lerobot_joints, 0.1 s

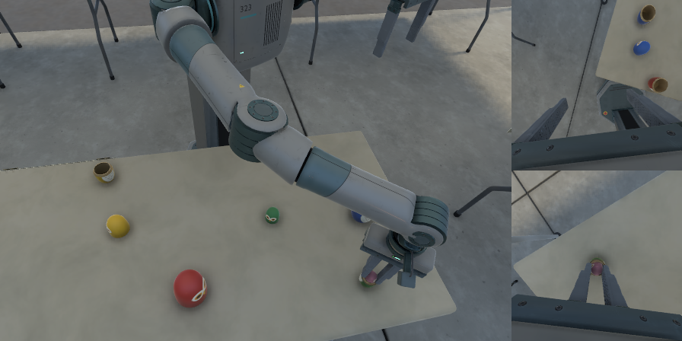R joints 89 11 -99 40 -84 83 -88, 810 -155 49, 0 -1 -100, -89 -45 0, 23. L joints 119 49 -86 124 -59 100 -101, 431 228 326, 0 0 -100, 0 -100 0, 128. Torso joints 604. Base. Camera 841 -566 790, -47 39 -79, 59 81 5
{"right_j1.pos": 88.8, "right_j2.pos": 10.7, "right_j3.pos": -98.6, "right_j4.pos": 39.9, "right_j5.pos": -84.4, "right_j6.pos": 83.3, "right_j7.pos": -88.0, "right_grip.pos": 18, "left_j1.pos": 119.4, "left_j2.pos": 49.4, "left_j3.pos": -85.9, "left_j4.pos": 124.5, "left_j5.pos": -59.0, "left_j6.pos": 100.2, "left_j7.pos": -101.4, "left_grip.pos": 100, "t1.pos": 604.3, "forward.pos": 0.0, "left.pos": 0.0, "turn_left.pos": 0.0}

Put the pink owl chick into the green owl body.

{"right_j1.pos": 88.8, "right_j2.pos": 11.0, "right_j3.pos": -98.7, "right_j4.pos": 40.6, "right_j5.pos": -84.4, "right_j6.pos": 83.3, "right_j7.pos": -87.7, "right_grip.pos": 14, "left_j1.pos": 119.4, "left_j2.pos": 49.4, "left_j3.pos": -85.9, "left_j4.pos": 124.4, "left_j5.pos": -59.0, "left_j6.pos": 100.2, "left_j7.pos": -101.4, "left_grip.pos": 100, "t1.pos": 604.3, "forward.pos": -0.1, "left.pos": -0.1, "turn_left.pos": 0.0}
